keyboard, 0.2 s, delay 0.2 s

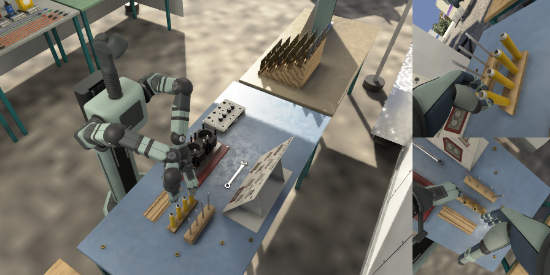R -172 1146 768, -50 60 63, 42 80 -44, 81, tips 13 -11 103, 17 89 104, 3 89 105, -10 90 102. L -94 1308 856, 0 100 0, -46 0 89, 17, tips 13 -24 104, 19 -53 105, 5 -54 105, -8 -34 55. Base. Camera 1428, -1 74 68, 100 1 0

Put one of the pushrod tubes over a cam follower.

L> r11 x16 thumb -1 3 1 middle 0 -1 1 ring 0 0 -1
